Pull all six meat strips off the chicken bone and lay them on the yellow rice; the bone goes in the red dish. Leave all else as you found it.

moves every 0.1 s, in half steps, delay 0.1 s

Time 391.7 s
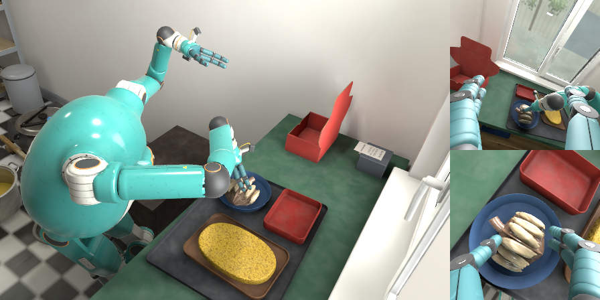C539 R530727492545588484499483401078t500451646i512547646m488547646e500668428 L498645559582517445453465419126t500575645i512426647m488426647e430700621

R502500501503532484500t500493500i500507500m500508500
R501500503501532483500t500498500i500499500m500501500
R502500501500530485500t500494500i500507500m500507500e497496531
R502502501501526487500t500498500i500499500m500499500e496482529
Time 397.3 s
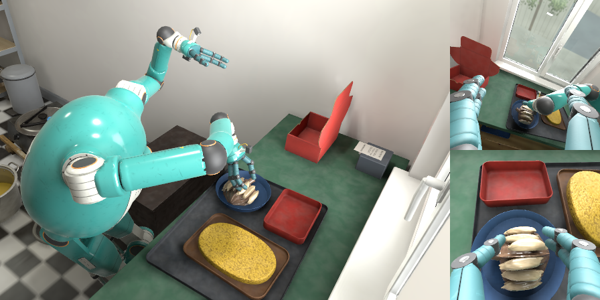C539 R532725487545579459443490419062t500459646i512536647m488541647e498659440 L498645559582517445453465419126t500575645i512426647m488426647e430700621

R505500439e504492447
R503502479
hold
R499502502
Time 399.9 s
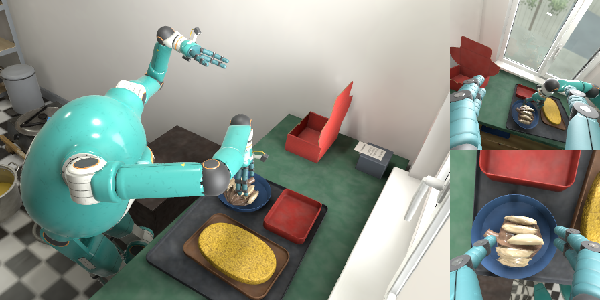C539 R532725486518598488466495406096t500443645i512556647m488556646e500662422 L498645559582517445453465419126t500575645i512426647m488426647e430700621

R487524501497504503500t500505501i500497501m500497501
R491524500497504501500t500500501i500499500m500499500
R496524500t500503500i500497500m500497500
R498520499
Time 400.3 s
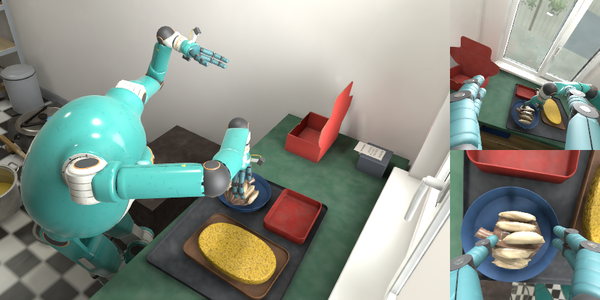C539 R529730487516598486464492407091t500445646i512554647m488554647e500664424 L498645559582517445453465419126t500575645i512426647m488426647e430700621

R500512500t500503500i500498500m500498500
Rt500499500i500501500m500501500
Rt500498500
Rt500502500i500496500m500496500
Rt500511500i500488500m500488500
Rt500512500m500488500
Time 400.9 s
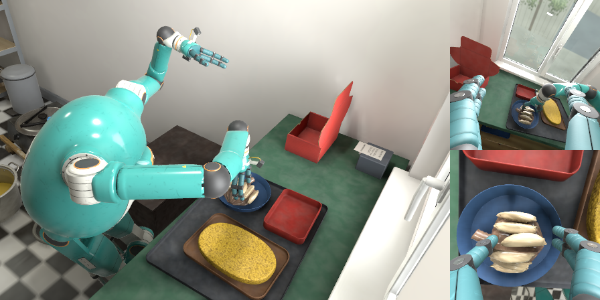C539 R529732487516598486463492407087t500447646i512551647m488551647e500665424 L498645559582517445453465419126t500575645i512426647m488426647e430700621

Ri500495500m500495500
Rt500497500i500495500
Ri500499500m500497500
Ri500498500m500496500
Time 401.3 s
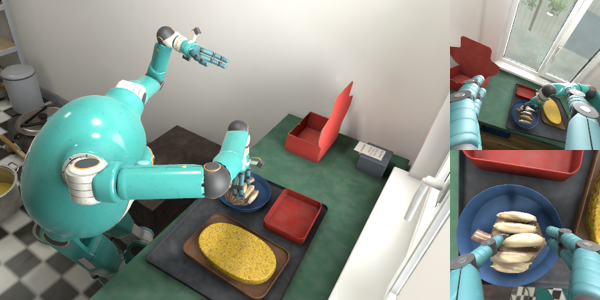C539 R529732486516598486463492407072t500454646i512542647m488545647e500665424 L498645559582517445453465419126t500575645i512426647m488426647e430700621

Rt500501500i500497500m500494500
hold
Rt500503500i500497500
Rt500503500i500498500m500496500
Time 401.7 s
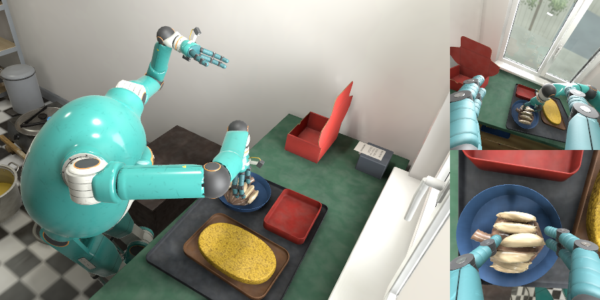C539 R529732486516598486463492407070t500453646i512538647m488542647e500665424 L498645559582517445453465419126t500575645i512426647m488426647e430700621

Rt500504500i500498500m500495500
R501502503500504500500
R500502504500510500500
R500502509500514500500
R502502510500516500500
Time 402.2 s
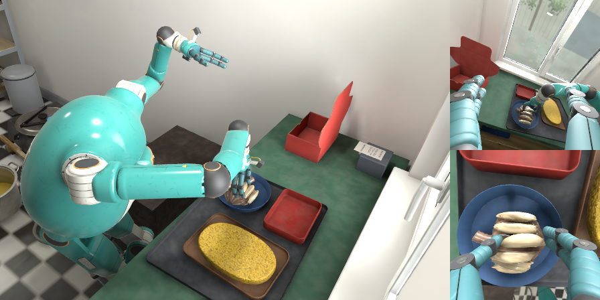C539 R529732487515598485459492409068t500454646i512537647m488542647e500666425 L498645559582517445453465419126t500575645i512426647m488426647e430700621

R503504508500514500500
R502504505500508500500
R500502504500504500500i500498500m500494500
hold
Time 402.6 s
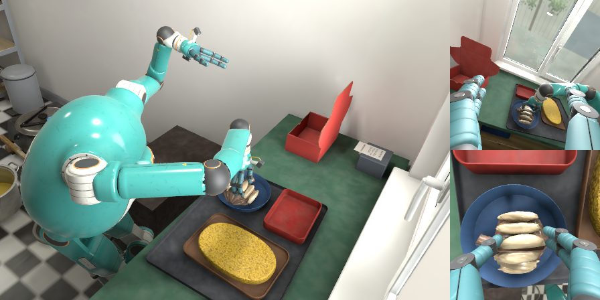C539 R530733488514598483451492413067t500455646i512537647m488542647e500666427 L498645559582517445453465419126t500575645i512426647m488426647e430700621

hold
Rm500495500
Rt500501500i500501500
Rm500496500
Rm500497500
Rt500501500i500499500m500499500
Rt500499500i500501500m500501500
Rt500498500i500502500m500502500
Rt500496500i500504500m500503500
Rt500495500i500505500m500504500
Rt500490500i500516500m500510500
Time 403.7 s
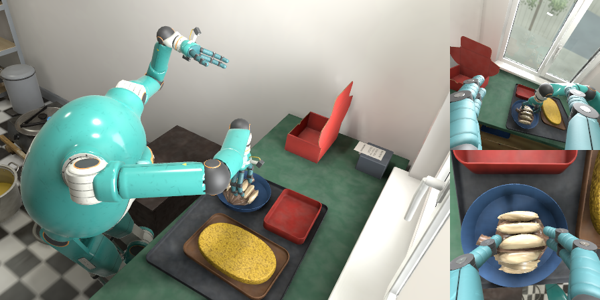C539 R530733489514598484451492413074t500451646i512539647m488545647e500666428 L498645559582517445453465419126t500575645i512426647m488426647e430700621

Rt500493500
Rt500497500
hold
hold
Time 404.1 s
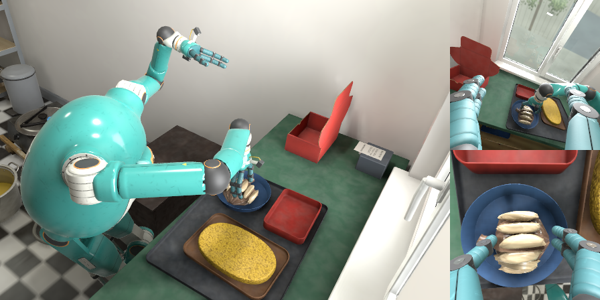C539 R530733489514598483451492413090t500446646i512553647m488553647e500666428 L498645559582517445453465419126t500575645i512426647m488426647e430700621

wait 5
R500500504500496500500
R502500510502490501500
R501498512503490499500
R501498512501492498500
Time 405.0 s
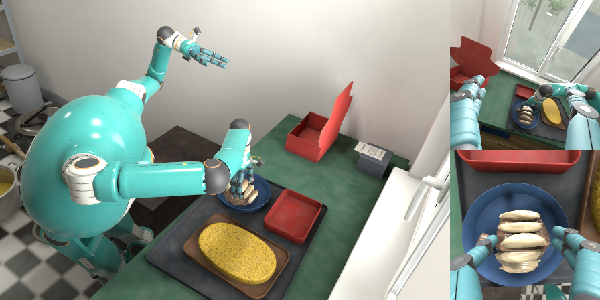C539 R530733490514598484454493411090t500446646i512553647m488553647e500666428 L498645559582517445453465419126t500575645i512426647m488426647e430700621

R500498509500494500500
R501500503
hold
Rt500506500i500496500m500496500
